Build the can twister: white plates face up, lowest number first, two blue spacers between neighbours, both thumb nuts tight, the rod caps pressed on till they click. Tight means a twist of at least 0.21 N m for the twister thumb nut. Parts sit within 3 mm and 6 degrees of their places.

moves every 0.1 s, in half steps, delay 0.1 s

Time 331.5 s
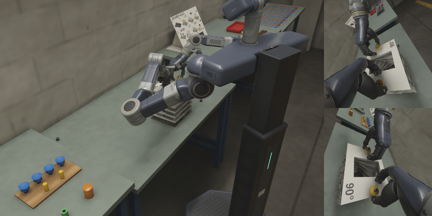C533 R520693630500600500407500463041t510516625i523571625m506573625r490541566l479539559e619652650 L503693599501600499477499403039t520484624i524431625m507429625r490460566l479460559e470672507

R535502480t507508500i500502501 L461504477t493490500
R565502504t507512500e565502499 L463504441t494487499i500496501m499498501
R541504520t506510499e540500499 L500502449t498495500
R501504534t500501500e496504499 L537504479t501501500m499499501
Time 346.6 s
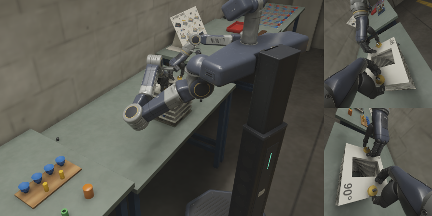C533 R519693630500600501407500463040t510516624i523571625m506571625r490540566l479539559e620647651 L500693596500600500478500403036t515480624i523429625m506428625r490460566l479461560e472676504

R553504482t509509501i501503501m500503501 Li500496501m500498501
R563504506t508511500m501502501
R526504527 Li500496500m500498500
R491506541t499500499m501499500e492500501
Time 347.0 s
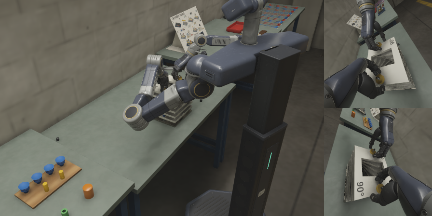C533 R526693627500600500407500463039t516520625i524574625m506574625r490540566l479539559e627648650 L500693595500600500478500403038t515480624i523428626m506426626r490460566l479461560e472676504

R489506554t497498500i500499500m499496500 Li501497500
R497506541t497497500m499495500 Lm500501500
R492506496
R488506470i498493499
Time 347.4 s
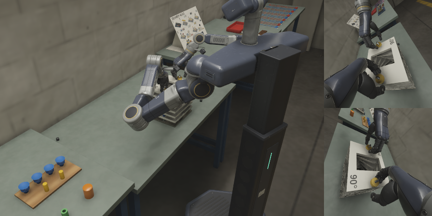C533 R525693634500600499407499462040t516522624i526579626m507574625r490540566l479539559e625649650 L500693595500600500478500403039t515480624i524426625m506425625r490460566l479461560e472676504

R494504475i499495499
Lm500500501
Ri499500500m500502501
Ri500501501
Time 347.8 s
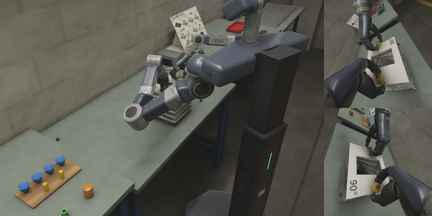C533 R523693631500600500407500463035t515520624i523571625m506571625r490540566l479539559e623648651 L500693595500600500478500403038t515480624i524427625m506427625r490460566l479461560e472676504

Rt500505500i500497501m500496501 Lt500496500i500504500m500505500
R504504499 Li500505500
Rt500505500i501495500m500495500 Li500505500m500505500
Rt500505500i501494500m500494500 Lt500497501i500506500m500505500
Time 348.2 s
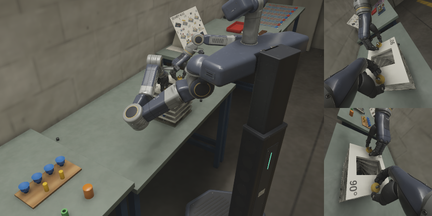C533 R523693631500600500407500463029t515524625i523569626m506568626r490540566l479539559e623648651 L500693596500600501478501402032t515476624i524427626m506431625r490460566l479461560e472676504

Rt500500499m500495500 Li499506500m500505500
Rt500499500i500494500m500495500 Lt500496500i499507500m500505500
Ri500493500m500494500 Lt500499500i500507500m500501500
Ri500493499m500500499 Li500508499
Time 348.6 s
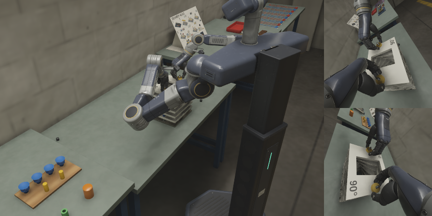C533 R523693631500600500407500463025t515523624i524564626m506562626r490540566l479539559e623648651 L500693596500600501478501402026t515474625i524431626m506435626r490460566l479461560e472676504

Rt501505499i499496499m500498499 Li500508499
Rt502520495i498491497m500492496r500500499l500500499
Rt503532489i497485494m499485493r500500497l501500497 Lt500487497i499507498m500507498r500500499l500500499
Rt504537485i497481492m499482491 Lt502473491i498513496m499513495r500500497l500500498
Rr500500497l501501497 Lt504462484i497519493m499518492l501500497
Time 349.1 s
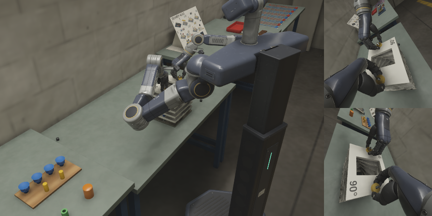C533 R523693631500600500407500463020t514526624i524562626m506561625r491540564l479539558e623648651 L500693596500600501478501402024t515474625i524436626m506436626r490460565l479461559e472676504

Ri496480493r500500497 Lr500500497l501499497
R506506500499510498500l500500498 L503504495498512501500i496520493m500517492r500500497
R508506497499538498500t505536485r500500497l500500498e515476501 L503506497498542501500l501500498
R508506499501562497500e518454502 L505506496496566501500r499500497l500500498
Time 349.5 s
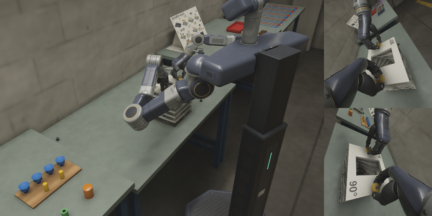C533 R523693630500600499406500466019t513526624i524561626m507560625r491540561l479540555e623648651 L500693595500600501475501403020t516471624i525436626m506438625r491460562l479460556e472676504

R508506499501572497500t509536485i497482492m498482491r499501497l500501498e507450502 L507506496498574501500
R508506499501574497500e492456501 L508506493498576501500t496464484m499515492r500499497l500500498
R508506499499574498500e474464498 L506506492499576503500
R508506497499564498500t512536485m497481491r500501499l500501499 L504506492499566503500t491465484i497520492m499513493r500499498l500499498
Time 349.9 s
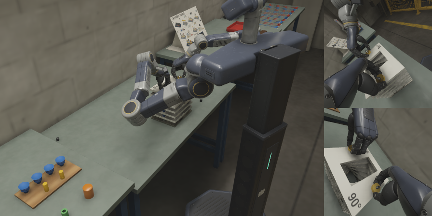C533 R523693631500600500401500515019t510527624i524560625m508561625r490541557l479540552e624638651 L500693596500600501431500428018t524471624i523437626m506440624r490459559l479460553e470673509

R508506497501536497500 L504506492498538501500
L502506493
R508506497499502498500t512536485r500501499 Lt489465484m501513494r500499499l500499499
Lt488466484
